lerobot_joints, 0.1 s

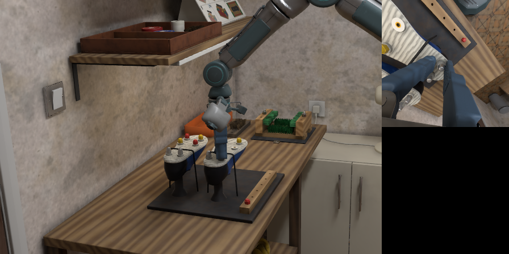R joints 5 48 86 5 47 -20, 652 -39 989, -1 6 -100, -21 98 6, 23. Torso joints 303. Camera 476 1542 1557, 16 -94 -29, -99 -15 -5
{"j1.pos": 4.9, "j2.pos": 47.8, "j3.pos": 86.4, "j4.pos": 4.5, "j5.pos": 46.7, "j6.pos": -20.2, "grip.pos": 25, "t1.pos": 302.5}

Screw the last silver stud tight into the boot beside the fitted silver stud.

{"j1.pos": 4.9, "j2.pos": 48.3, "j3.pos": 85.6, "j4.pos": 4.4, "j5.pos": 47.6, "j6.pos": -22.2, "grip.pos": 25, "t1.pos": 302.6}
